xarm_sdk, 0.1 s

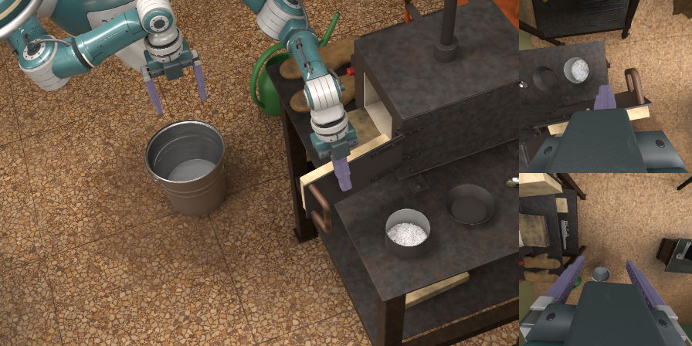R 290 58 1187, 0 0 -100, 0 -100 0, 80. L 500 318 1027, 25 7 -97, 1 -100 -7, 0. Camera 1364 -15 2311, -60 11 -80, 33 94 -11
right.set_servo_cartesian([289.6, 58.3, 1187.4, 180.0, -0.1, -0.1])
right.set_gripper_position(850)
left.set_servo_cartesian([500.3, 318.0, 1027.2, -176.0, -14.5, -0.6])
left.set_gripper_position(0)

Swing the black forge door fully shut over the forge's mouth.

right.set_servo_cartesian([289.4, 58.4, 1187.2, 180.0, -0.1, -0.1])
left.set_servo_cartesian([477.5, 314.0, 1011.1, -175.7, -15.3, -0.6])
left.set_gripper_position(4)
